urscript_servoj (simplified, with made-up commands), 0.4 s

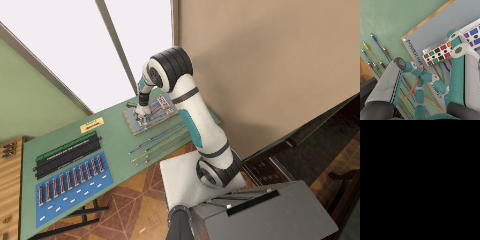R joints -23 41 99 25 47 76, 520 275 79, -19 25 -95, 29 -91 -30, 2, tips 0 -8 132, 89 -29 145, 6 7 131, -7 8 134, -89 -29 145. Torso joints 701. Base. Camera 10 168 832, 50 -16 -85, -29 -96 0
servoj([-0.3938, 0.7213, 1.7343, 0.4306, 0.8196, 1.3214])
rq_move(251)
set_thumb([0.000, -0.008, 0.132])
set_index([0.089, -0.029, 0.145])
set_middle([0.006, 0.007, 0.131])
set_ring([-0.007, 0.008, 0.134])
set_little([-0.089, -0.029, 0.145])
set_torso([0.701])
set_base([0.000, 0.000, 0.0000])

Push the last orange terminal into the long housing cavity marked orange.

servoj([-0.4873, 0.6524, 1.6354, 0.1449, 0.9063, 1.6453])
rq_move(255)
set_thumb([0.000, -0.002, 0.128])
set_index([0.090, -0.029, 0.145])
set_middle([0.002, 0.003, 0.128])
set_ring([-0.002, 0.002, 0.128])
set_little([-0.089, -0.028, 0.145])
set_base([0.000, 0.000, -0.0001])
